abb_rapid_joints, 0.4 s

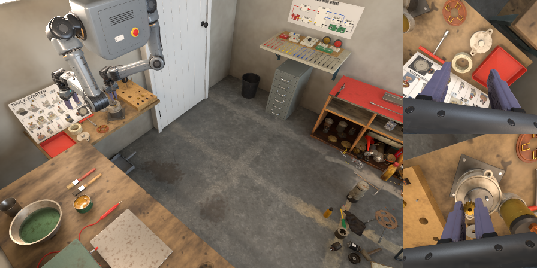R joints -9 5 -49 92 29 -81 25, 258 -13 161, 1 0 -100, 8 100 0, 19. L joints -32 2 -2 127 17 -95 13, 249 266 277, 1 0 -100, -45 89 0, 60. Torso joints 728. Base. Camera -1149 679 1266, 45 -54 -72, -76 -65 1
T_ROB_R: MoveAbsJ [-9.3,4.6,-48.7,91.6,28.7,-80.8,24.9], vmax, fine, tool0;
T_ROB_R: g_MoveTo 18.7;
T_ROB_L: MoveAbsJ [-31.9,2.5,-1.6,126.7,16.9,-94.6,12.6], vmax, fine, tool0;
T_ROB_L: g_MoveTo 59.8;
Set_torso [728.2];
Set_base [0.0,0.0,0.0];

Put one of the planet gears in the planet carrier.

T_ROB_R: MoveAbsJ [-9.5,4.1,-48.1,90.6,28.3,-79.8,24.7], vmax, fine, tool0;
T_ROB_R: g_MoveTo 0.3;
T_ROB_L: MoveAbsJ [-31.9,2.4,-1.6,126.7,16.9,-94.7,12.6], vmax, fine, tool0;
Set_base [0.1,-0.1,0.0];
